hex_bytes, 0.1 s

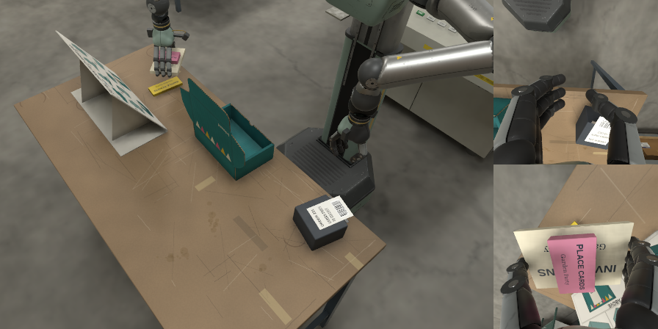R -295 932 1229, 0 100 1, -10 1 -99, 126, tips 0 -82 141, 23 81 142, 0 81 142, -23 81 142. L 317 922 761, 0 100 0, 63 0 -78, 31, tips 0 25 145, 23 -24 146, 0 -24 146, -23 -24 146. Base. Camera 1053, 1 79 61, 100 -1 0

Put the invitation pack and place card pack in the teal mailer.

8AE88F7FA7FE8126BA0008007EC7FB8008008008008008008007F3803800800800800800800BF6800800800800800800800800800800800800800800800
